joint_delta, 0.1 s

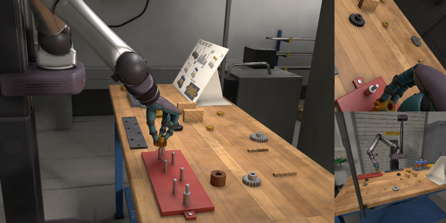R joints 91 57 40 85 6 49 -99, 367 -399 89, 0 0 -100, 87 49 0, 13, tips 15 32 124, 24 57 125, 6 62 125, -10 43 56, -22 42 51. Torso joints 762. Base. Camera 181 -1253 447, 22 92 -31, 97 -22 4

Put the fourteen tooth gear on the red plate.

R498509498500497496494487t502518494i498490496m500490496r500500500l500500500 B500500500
